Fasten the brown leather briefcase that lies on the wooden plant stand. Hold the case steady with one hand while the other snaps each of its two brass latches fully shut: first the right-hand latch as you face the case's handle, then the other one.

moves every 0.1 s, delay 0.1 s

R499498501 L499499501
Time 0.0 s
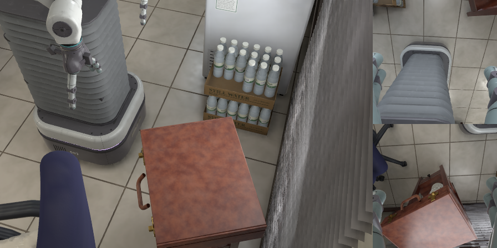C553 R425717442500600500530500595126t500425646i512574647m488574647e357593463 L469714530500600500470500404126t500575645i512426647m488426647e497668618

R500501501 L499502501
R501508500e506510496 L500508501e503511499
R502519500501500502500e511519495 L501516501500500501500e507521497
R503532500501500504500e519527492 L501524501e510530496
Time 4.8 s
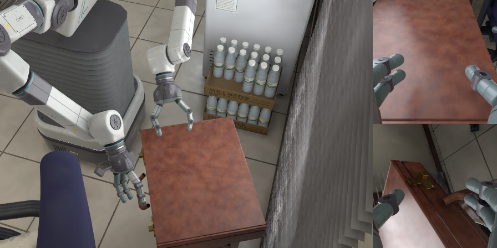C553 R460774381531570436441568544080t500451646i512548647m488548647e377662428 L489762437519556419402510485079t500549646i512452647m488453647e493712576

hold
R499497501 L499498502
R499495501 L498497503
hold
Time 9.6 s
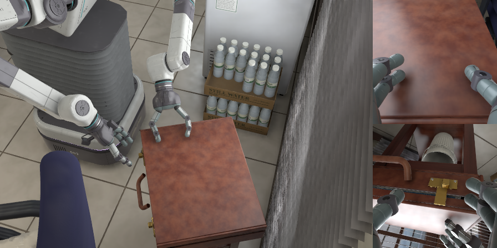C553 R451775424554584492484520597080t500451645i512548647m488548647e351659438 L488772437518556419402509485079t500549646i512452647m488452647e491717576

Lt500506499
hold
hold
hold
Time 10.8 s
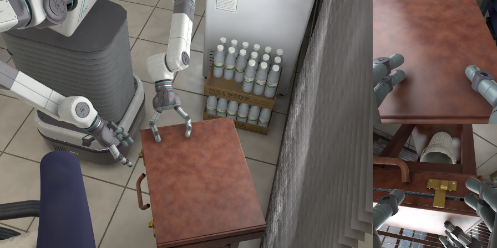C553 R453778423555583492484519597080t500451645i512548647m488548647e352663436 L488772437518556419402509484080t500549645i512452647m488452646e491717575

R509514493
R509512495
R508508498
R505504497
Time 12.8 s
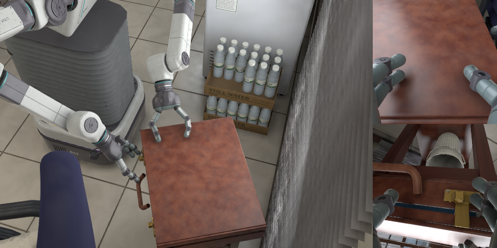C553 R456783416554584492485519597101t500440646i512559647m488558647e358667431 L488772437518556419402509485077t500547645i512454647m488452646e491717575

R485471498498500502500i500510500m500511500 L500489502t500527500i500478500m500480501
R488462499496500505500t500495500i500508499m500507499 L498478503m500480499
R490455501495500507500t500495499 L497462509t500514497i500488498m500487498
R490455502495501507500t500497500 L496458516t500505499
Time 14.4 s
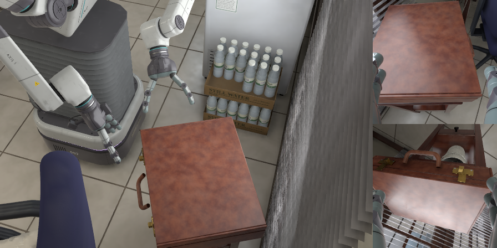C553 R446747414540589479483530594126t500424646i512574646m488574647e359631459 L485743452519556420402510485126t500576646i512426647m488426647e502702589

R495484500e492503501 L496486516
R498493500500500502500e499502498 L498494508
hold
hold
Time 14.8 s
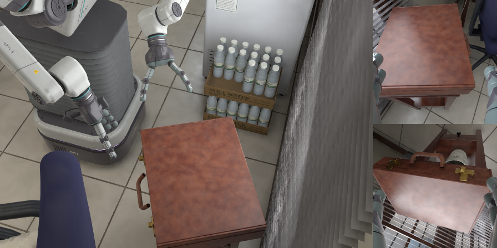C553 R444743414537590477482531594126t500424646i512574646m488574647e355631461 L484740456519556420402510485126t500576646i512426647m488426647e504700592

L499498501
hold
hold
R499498502
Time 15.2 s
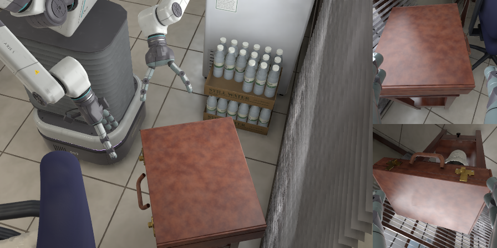C553 R445743414537590478482530594126t500424646i512574646m488574647e356632461 L483740456519557420402510485126t500576646i512426647m488426647e504700592

hold
R499498502
hold
hold
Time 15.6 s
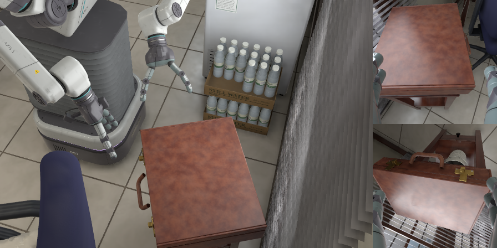C553 R445743414537590478482530594126t500424646i512574646m488574647e355631461 L483740456519557420402510485126t500576646i512426647m488426647e504700592

hold
hold
hold
hold
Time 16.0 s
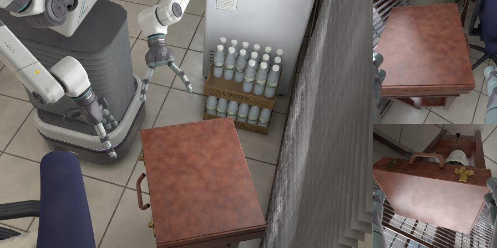C553 R445743414537590478482530594126t500424646i512574646m488574647e355632461 L483740456519557420402510485126t500576646i512426647m488426647e504700592

hold
hold
hold
hold
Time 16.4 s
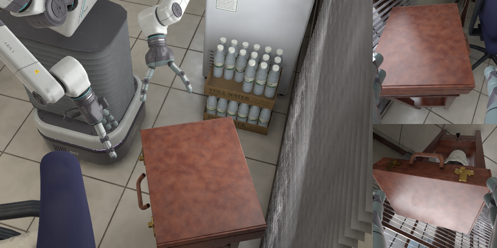C553 R445743414537590478482530594126t500424646i512574646m488574647e355632461 L483740456519557420402510485126t500576646i512426647m488426647e504700592

hold
hold
hold
hold
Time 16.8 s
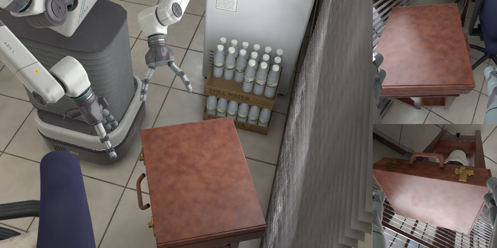C553 R445743414537590478482530594126t500424646i512574646m488574647e355632461 L483740456519557420402510485126t500576646i512426647m488426647e504700592

done
